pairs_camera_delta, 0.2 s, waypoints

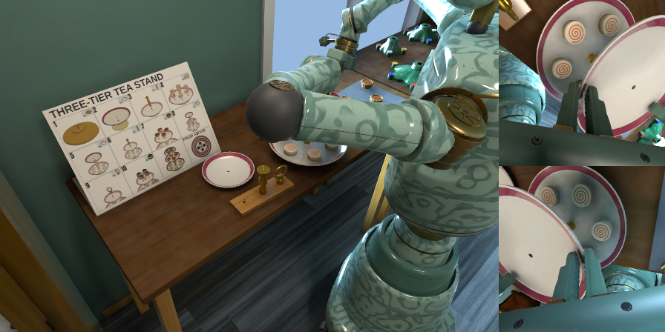R 248 -235 1104, -27 89 36, 59 -14 79, 9. L 172 -123 979, 8 39 92, 16 -92 37, 10. Base. Camera 752, 0 -74 -67

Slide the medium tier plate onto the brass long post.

R: position x=-3 y=+6 z=-2 rotation rx=+0.3 ry=-0.1 rz=-0.5 grip=-8 | L: position x=-2 y=+2 z=+3 rotation rx=-0.5 ry=-0.1 rz=-0.3 grip=-9
